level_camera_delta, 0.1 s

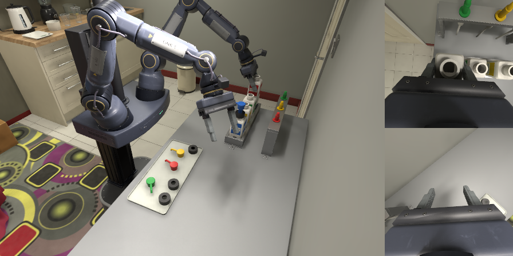R 102 456 555, 29 79 -55, -88 0 -47, 72. L 328 556 1063, 44 87 -21, -44 0 -90, 58. Base. Camera 722, 0 62 79, 100 0 0

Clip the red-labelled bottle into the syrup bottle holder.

R500500500 L501510499500500500490 B500500500
